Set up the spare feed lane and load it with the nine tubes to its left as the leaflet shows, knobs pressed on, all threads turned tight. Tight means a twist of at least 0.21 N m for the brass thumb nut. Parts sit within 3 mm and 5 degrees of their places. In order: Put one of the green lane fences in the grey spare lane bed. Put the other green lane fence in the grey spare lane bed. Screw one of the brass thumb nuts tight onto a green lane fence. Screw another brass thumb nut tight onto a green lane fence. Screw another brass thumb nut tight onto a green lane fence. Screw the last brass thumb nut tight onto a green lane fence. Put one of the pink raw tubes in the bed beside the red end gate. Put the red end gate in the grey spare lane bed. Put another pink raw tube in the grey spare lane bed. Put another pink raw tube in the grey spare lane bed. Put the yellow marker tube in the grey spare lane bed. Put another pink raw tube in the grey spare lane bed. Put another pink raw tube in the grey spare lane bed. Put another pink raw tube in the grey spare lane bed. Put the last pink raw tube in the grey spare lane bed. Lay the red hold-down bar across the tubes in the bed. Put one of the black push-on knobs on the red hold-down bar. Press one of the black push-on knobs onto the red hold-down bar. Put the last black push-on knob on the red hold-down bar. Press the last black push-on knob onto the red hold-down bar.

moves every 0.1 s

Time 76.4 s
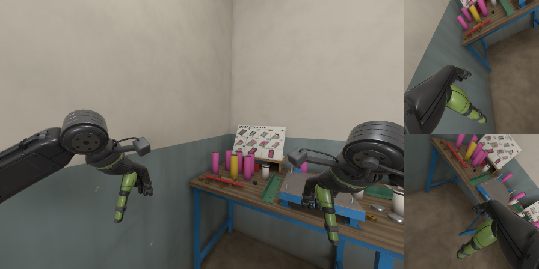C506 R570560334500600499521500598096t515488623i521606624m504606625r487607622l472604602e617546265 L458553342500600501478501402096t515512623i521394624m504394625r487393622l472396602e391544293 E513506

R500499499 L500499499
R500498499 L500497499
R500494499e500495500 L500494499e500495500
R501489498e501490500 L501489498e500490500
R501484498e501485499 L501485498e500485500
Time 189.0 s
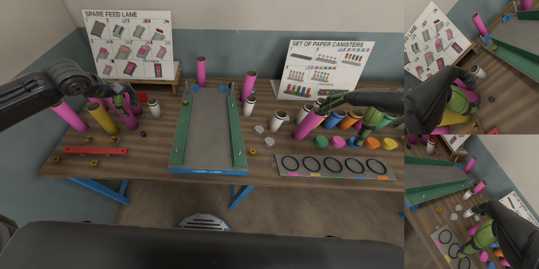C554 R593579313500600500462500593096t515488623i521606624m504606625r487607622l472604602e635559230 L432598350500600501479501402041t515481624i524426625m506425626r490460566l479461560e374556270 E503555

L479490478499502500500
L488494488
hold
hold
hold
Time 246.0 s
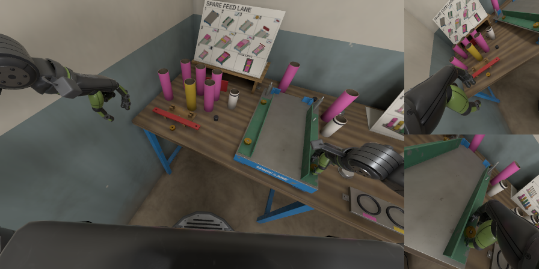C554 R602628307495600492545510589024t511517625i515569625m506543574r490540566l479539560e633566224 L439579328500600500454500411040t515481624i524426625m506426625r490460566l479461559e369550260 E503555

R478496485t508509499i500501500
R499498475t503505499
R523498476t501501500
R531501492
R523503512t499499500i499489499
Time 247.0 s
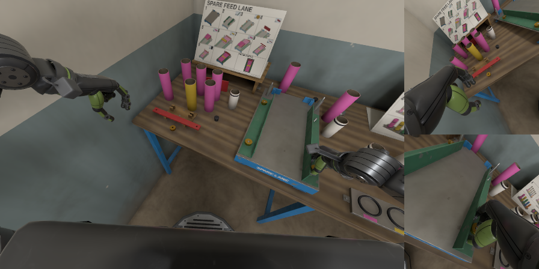C555 R599628302495600492546510588017t515524624i515570625m506543574r490540566l479539560e633566222 L439580328500600499453500411040t515481624i524426625m506426625r490460566l479461559e370550259 E503555

R523498476t501501500
R531501492e485523475
R524503512t499499500i499490499e500506507
R500501525e513488532
R477500523i500499500e517474543
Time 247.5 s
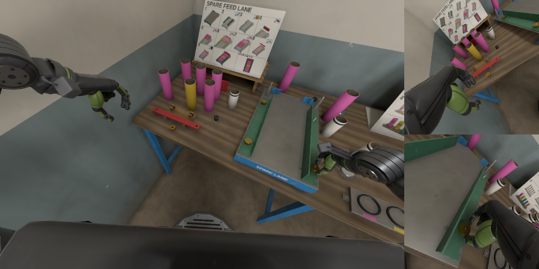C554 R606629306495600491546510588022t508519624i515569625m506543574r490540566l479539560e630573218 L439579328500600500454500411040t515481624i524426625m506426625r490460566l479461559e369550261 E503555

R470498506
R476496486t511509500
R497497476t504506500
R521499476t501501500
R531501491t499500500
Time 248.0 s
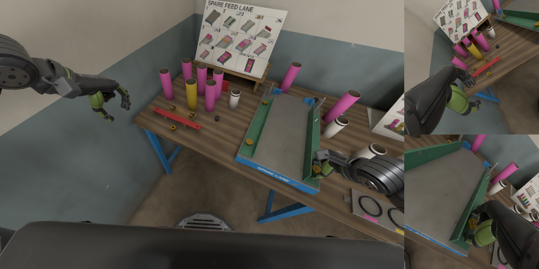C555 R605627299495600493546509589021t516524625i517578627m506543574r490540566l479539560e629575212 L439580328500600500453500411040t515481624i524426625m506426625r490460566l479461559e371550259 E503555

R529504509t499499500i498491499
R504502523i499493499e515481532
R479500524i499499500
R471497508
R475495488t510508500i500501500
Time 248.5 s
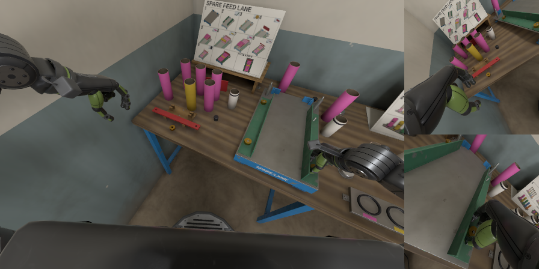C554 R601628307495600492545510589022t512519625i515569626m506543574r490540566l479539560e632567224 L439579328500600500454500411040t515481624i524426625m506426625r490460566l479461559e369550260 E503555

R494497477t504506499
R519498476t501502500
R530501489
R528504507t499499500i499491499e502494504
R505502522i500493499
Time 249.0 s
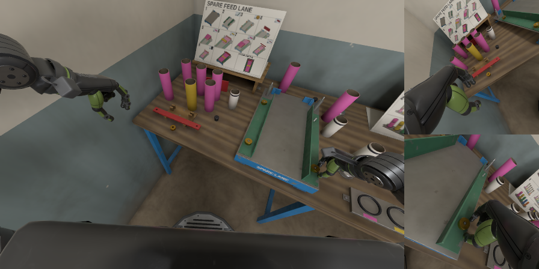C554 R608628301495600492546509588018t516524625i515571626m506543574r490540566l479539560e629574213 L439579328500600500453500411040t515481624i524426625m506426625r490460566l479461559e370550260 E503555

R479500525i500498500
R471498510
R475495489t510508500i500501500
R494497476t505506500
R519498475t501502500
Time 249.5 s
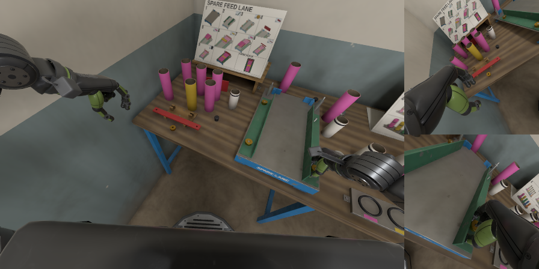C555 R599628301495600492546509588018t516524624i515571626m506543574r490540566l479539560e631571218 L439580328500600500453500411040t515481624i524426625m506426625r490460566l479461559e370550259 E503555

R530500489t499500500
R528503508i499490499e503493504
R505502523i499492499e514481531
R479500525i500498500e518468548
R471498509
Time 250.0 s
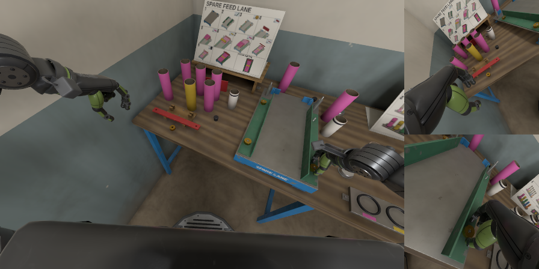C554 R602629307495600491545510589025t509516625i515569625m506543574r490540566l479539560e632567223 L439579328500600500454500411040t515481624i524426625m506426625r490460566l479461559e369550260 E503555

R475496489t510508500i500501500
R494497477
R519498475t501501500
R530500489t499500500
R528503508i499491499
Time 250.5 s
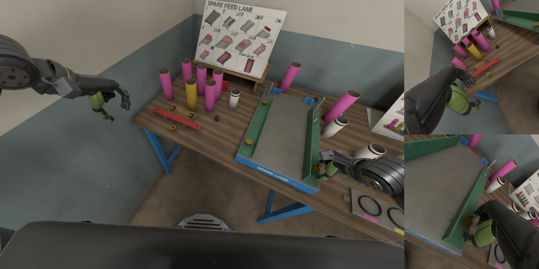C554 R607628300495600492546509588018t515524624i515572626m506543574r490540566l479539560e628574211 L439580328500600500453500411040t515481624i524426625m506426625r490460566l479461559e370550260 E503555

R505501523i500493499e514481531
R479500525i500498500e520464548
R474498512i499500500e512472536
R482495498t511508500i500501500e502497504
R495493490t506509499
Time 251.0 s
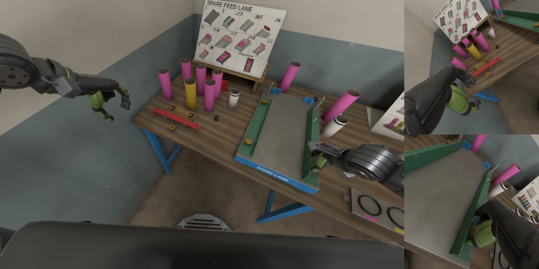C555 R600628305495600492546509588018t515523624i515570625m506543574r490540566l479539560e634564224 L439580328500600500453500411040t515481624i524426625m506426625r490460566l479461559e370550259 E503555

R505490490t502503500
R509490493t499500500
R508492495
R505495497t499499500
hold
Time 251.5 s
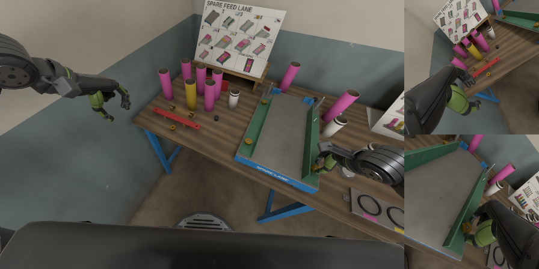C554 R604624303495600492546509588017t515524624i515570625m506543574r490540566l479539560e631571217 L439579328500600500453500411040t515481624i524426625m506426625r490460566l479461559e370550260 E503555

hold
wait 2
Rt500498500i500502500m500500501
Rt499490502i501512502m499500513
Rt499477502i503522502m498516536
Rt500470499i505526500m499546546
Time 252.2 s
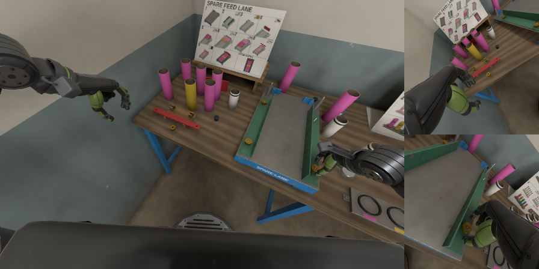C554 R604624303495600492546509588036t514513627i517583627m505545592r490540566l479539560e631571217 L439579328500600500453500411040t515481624i524426625m506426625r490460566l479461559e370550260 E503555

Rt501475496i505520497m499558533
Ri505513497m502540512
Rm502522501
hold
hold
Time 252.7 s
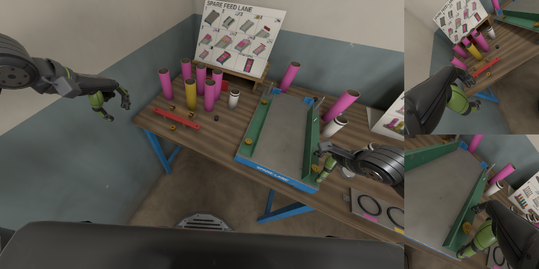C554 R604624303495600492546509588096t515488623i523605625m506604625r490540566l479539560e631571217 L439579328500600500453500411040t515481624i524426625m506426625r490460566l479461559e370550260 E503555

Rt500513502i501492501m500492500
R500500500500499500500t500518502i500488501m500488500
R499501500500498500500t499516501i500488500m500488500
R499501499500497500500t499511500i500490500m500488500
R500501499500497500500t500512500i500489500m500488500
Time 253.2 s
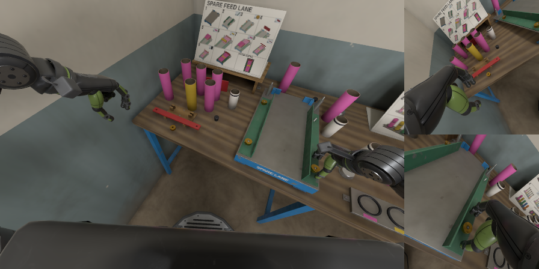C554 R604624303495600492544509589072t515505625i523591625m506593625r490540566l479539560e631571217 L439579328500600500453500411040t515481624i524426625m506426625r490460566l479461559e370550260 E503555

R500502499500497501500t500514500i500488500m500488500
R500502499500496501500t500512500i500489500m500488500
R500502499500495500500t500503500i500493500
R500502500501496500500t500502499i500498499m500497499r500500499l500500499
R500502500501496500500t500502500i500495500m500496500r499500500l500499500
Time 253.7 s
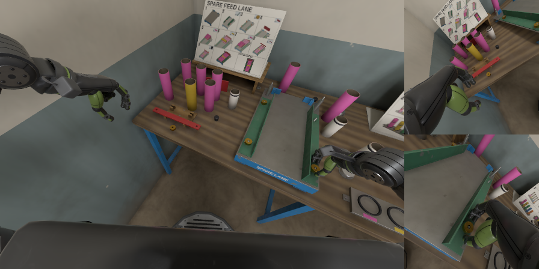C554 R604626303495600492537509593041t515520624i523576625m506575625r490540566l479539559e630572215 L439579328500600500453500411040t515481624i524426625m506426625r490460566l479461559e370550260 E503555

R500502499500496501500t500502500i500498500m500498500l500500499
R500502499500497501500t501506499i500496500m500496499r500500498l500500498
R500501499500498500500t500501500i500499500m500499500r501500500l500501500
R499501499500498500500t500505499i500497499m500497499r500500499l501500500
R499501500500498500500t499500500i500499500m500500501r500500501l500500501
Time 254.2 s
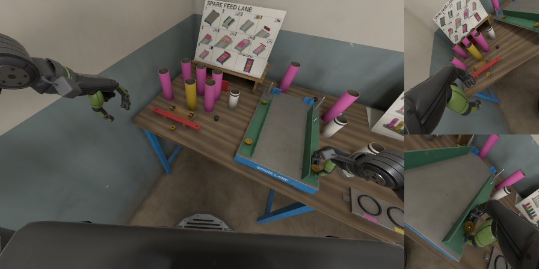C554 R604627303495600492531510594032t515524624i523571625m506572625r490540565l479539559e630572214 L439579328500600500453500411040t515481624i524426625m506426625r490460566l479461559e370550260 E503555

R500501500500498500500t500498500l500500501
hold
R500499499
hold
hold
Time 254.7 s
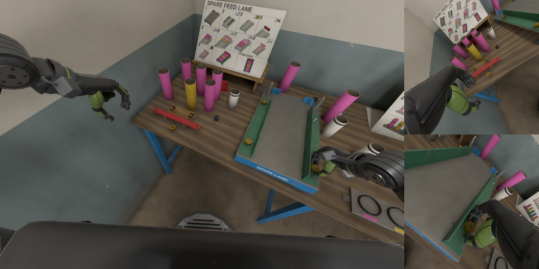C554 R604628303495600491530510595033t515523624i523571625m506572626r490540566l478539560e630572213 L439579328500600500453500411040t515481624i524426625m506426625r490460566l479461559e370550260 E503555

Rt500504501i500496500m500494500
hold
Rt500504500i500495500m500494500
Rt500506500i500495500m500494500
Rt500503499i500498500m500499499
Rt501514496i499495498m500493497r500500499l500500499
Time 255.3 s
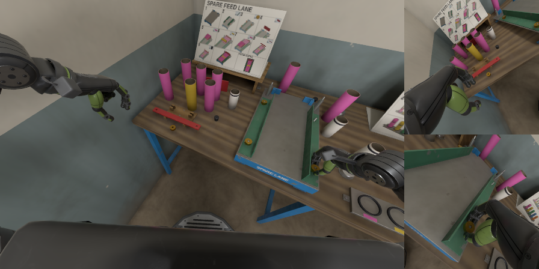C554 R604628303495600491530510595024t515527625i524566626m506566626r490540566l478539560e630572213 L439579328500600500453500411040t515481624i524426625m506426625r490460566l479461559e370550260 E503555

Rt503527490i498489496m499487494r500500497l501500497
Rt504536485i498483494m499482492
Rt504534485r500500497l501501497
Rt504534485i498483494m499482492r500500497
Rr500500497l500500498
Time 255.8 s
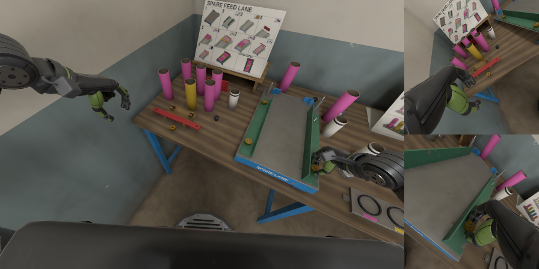C554 R604628303495600491530510595020t515530624i524565625m505565625r490540561l479540555e630572213 L439579328500600500453500411040t515481624i524426625m506426625r490460566l479461559e370550260 E503555

Ri497483494r500500497l500500498
hold
Rr500501497l500501498
hold
hold
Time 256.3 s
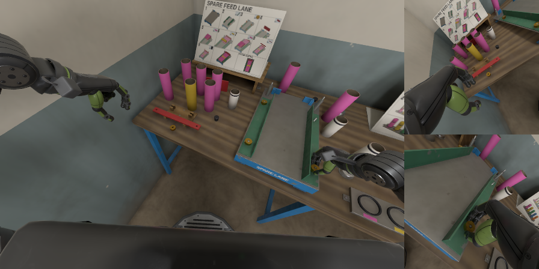C554 R604628303495600491530510595020t515530624i524565625m505565625r490541558l479541552e630572213 L439579328500600500453500411040t515481624i524426625m506426625r490460566l479461559e370550260 E503555

R500499500500508499500r499501499l500501498
R500499500499515499500
R500499500499517499500e506492515
R501499500499518498500r500502499
R501499499499518498500
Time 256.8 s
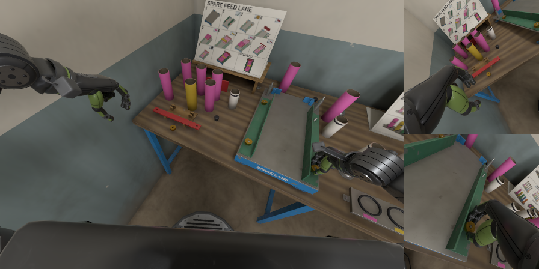C554 R603628303495600492551510585020t510530624i524564625m505566625r490542556l478542551e632569219 L439579328500600500453500411040t515481624i524426625m506426625r490460566l479461559e370550260 E503555

R501499499499517498500t510534485m500481491
R502499499499513499500
R502498498499509499500t513534485
R502498498500507499500
R501499499500507500500e502493509
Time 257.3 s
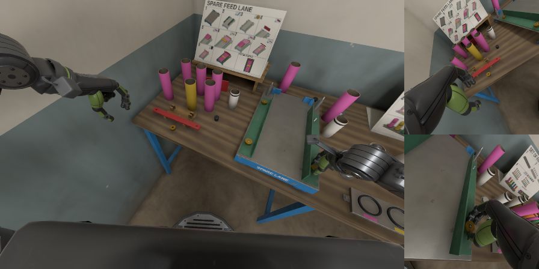C554 R604628303495600492568509573019t510530624i525564625m504564625r490543556l478542551e634564227 L439580328500600500453500411040t515481624i524426625m506426625r490460566l479461559e370550260 E503555

R500498499499507500500t514534485i496483494m501484493e502496509
R501498499499506499500
R501498499500506499500
R501498499500506499500t514535484i496482493
R500498499500507500500
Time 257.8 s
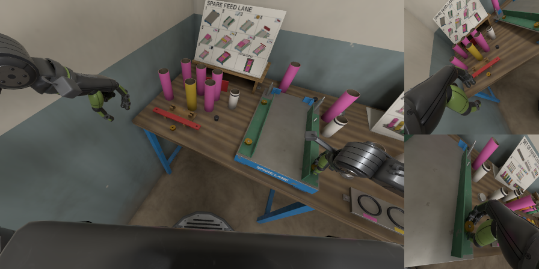C554 R604628303495600492576509565019t510530624i525565625m506563625r490543556l478542551e634564231 L439579328500600500454500411040t515481624i524426625m506426625r490460566l479461559e370550260 E503555

R500498499500507500500
R500499500499506500500t516535484i496481493e497512505
R500499499500499500500e500498500
Re501494497
hold
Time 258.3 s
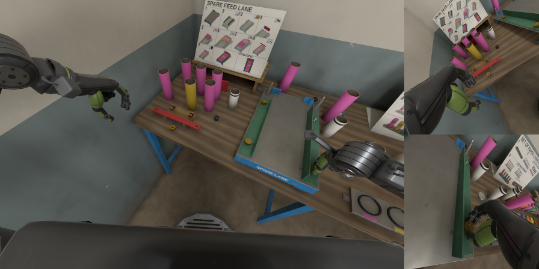C554 R604628303495600492578509562019t511530624i524565625m506563625r490543556l478542551e634566231 L439579328500600500453500411040t515481624i524426625m506426625r490460566l479461559e370550260 E503555

Rt517535483
hold
Rt514529489i497484494m500488495
Rt505512497i499494498m500495498
Rt499499500i500501500m500501500
Rt500497500i500503500m500503500
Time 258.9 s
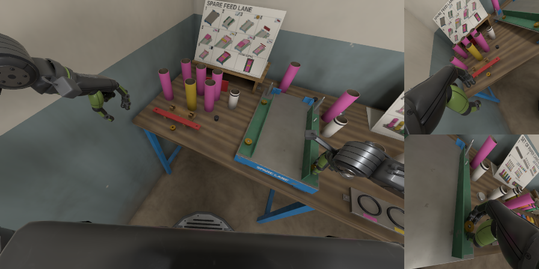C554 R604628303495600492578509562022t510528624i524566625m506564625r490543556l478542551e634566231 L439579328500600500453500411040t515481624i524426625m506426625r490460566l479461559e370550260 E503555

Rt501496500i500505500m500504500
R499499499t503485500i500515500m500516500r500500503l500499501
Rt504485500i500512500m500513500r500497506l501498505
Rt503491500i500506500r500499504l500498504
Rt502499500r500499505l501499506
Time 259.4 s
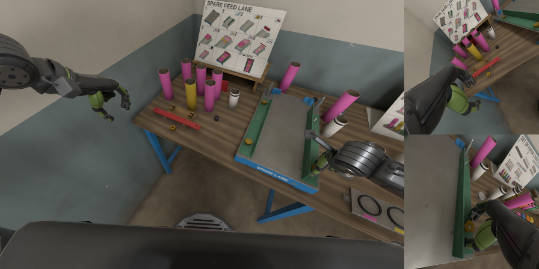C554 R604628303495600492578509562051t514513624i524580625m506579625r490541561l478540554e634566231 L439580328500600500453500411040t515481624i524426625m506426625r490460566l479461559e370550260 E503555

Rr500499505
Rr500498503l501500504
Rr500500502l500500502
R500498500r500500501
R500487500
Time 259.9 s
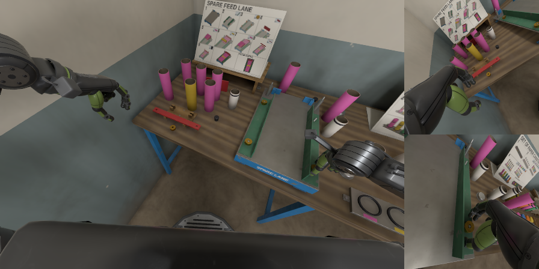C554 R604627303495600492578509562050t515514624i524579625m506579625r490540566l479539560e634566231 L439580328500600500453500411040t515481624i524426625m506426625r490460566l479461559e370550260 E503555

R500475502e503486503
R495470506500495500500
R488472511500490500500
R482480514500486500500
R477488517500484500500
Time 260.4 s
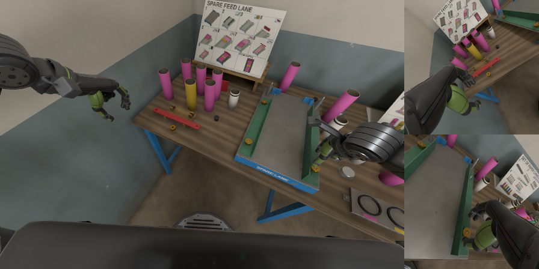C554 R599615308496600492569509571050t515514624i524579625m506579625r490540566l479539560e634565235 L439580328500600500454500411040t515481624i524426625m506426625r490460566l479461559e370550260 E503555

R477494515499486500500
R482496512500489499500
R489497507500493500500
hold
hold
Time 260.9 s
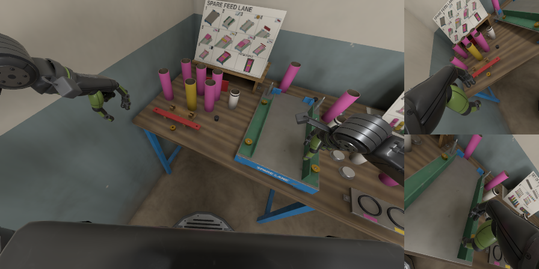C554 R591613313498599490556509582050t515514624i524579625m506579625r490540566l479539560e631576242 L439580328500600500453500411040t515481624i524426625m506426625r490460566l479461559e370550260 E503555

hold
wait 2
Ri500501500
Rt500495501i498506501m500492497
Rt500486501i496515501m499478485
Rt500479500i494521499m500469466
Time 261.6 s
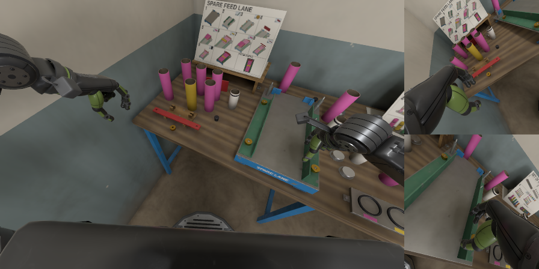C554 R591613313498599490556509582054t514508625i522587627m505568619r490540566l479539560e631576242 L439580328500600500453500411040t515481624i524426625m506426625r490460566l479461559e370550260 E503555

Rt501480498i494518497m501475457
Rm501488472
Ri498504499
Rm500500495
Rm500501496
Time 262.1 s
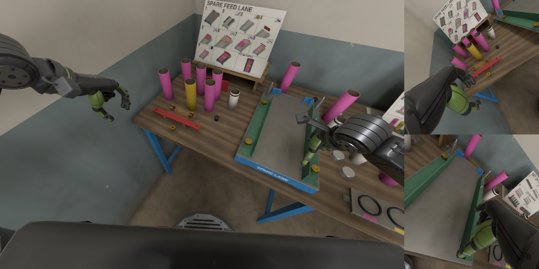C554 R591613313498599490556509582071t515488623i516606624m506543577r490540566l479539560e631576242 L439580328500600500453500411040t515481624i524426625m506426625r490460566l479461559e370550260 E503555

hold
R497500501501498499500t499514501i499491501
R488500507501494499500t499516501i499489501
R478500515501489499500t500514501i500487501
R469499522502485498500t500512500i500487500
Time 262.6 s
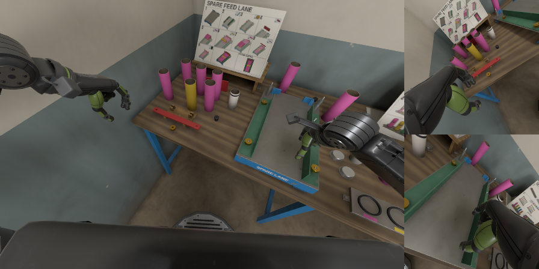C554 R586613317500600491548508587050t515503624i515594625m506544575r490540566l479539560e628582247 L439579328500600500454500411040t515481624i524426625m506426625r490460566l479461559e370550260 E503555

R463498525502483497500t500506500i500487500
R460497525502482497500t500505500i500495500
R460496525503481498500t500504500i500495500
R459495525503481499500
R459495525502481499500t500503500
